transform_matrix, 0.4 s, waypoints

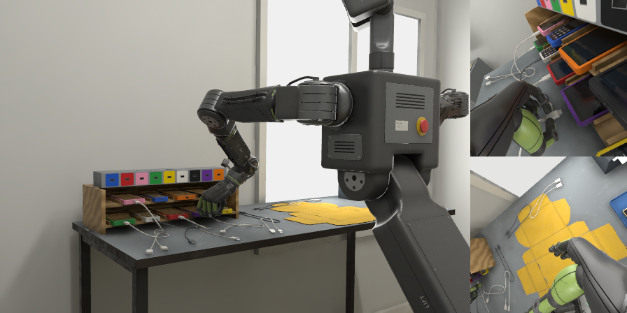R 470 -418 270, -4 91 -42, 55 -33 -77, 96, tips 15 -12 123, 21 106 124, 4 106 125, -13 107 122, -28 104 102. L 540 200 26, 22 2 -97, -3 -100 -3, 2, tips 18 -34 106, 20 -56 108, 6 -45 63, -10 -43 56, -22 -42 51. Base. Camera -733 999 303, 81 -58 -5, -58 -82 1
right matrix: 0.835 0.549 -0.036 0.470 0.258 -0.332 0.907 -0.418 0.486 -0.767 -0.419 0.270; gripper: 0.096; thumb: 0.015 -0.012 0.123; index: 0.021 0.106 0.124; middle: 0.004 0.106 0.125; ring: -0.013 0.107 0.122; little: -0.028 0.104 0.102
left matrix: 0.974 -0.029 0.225 0.540 -0.034 -0.999 0.019 0.200 0.224 -0.026 -0.974 0.026; gripper: 0.002; thumb: 0.018 -0.034 0.106; index: 0.020 -0.056 0.108; middle: 0.006 -0.045 0.063; ring: -0.010 -0.043 0.056; little: -0.022 -0.042 0.051
base: 0.000 0.000 0.000

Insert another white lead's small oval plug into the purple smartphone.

right matrix: 0.835 0.549 -0.037 0.470 0.258 -0.332 0.907 -0.419 0.486 -0.767 -0.419 0.270
left matrix: 0.976 0.027 0.214 0.548 0.019 -0.999 0.037 0.199 0.215 -0.031 -0.976 0.025; gripper: 0.000; thumb: 0.018 -0.036 0.103; index: 0.021 -0.048 0.103; little: -0.021 -0.042 0.051
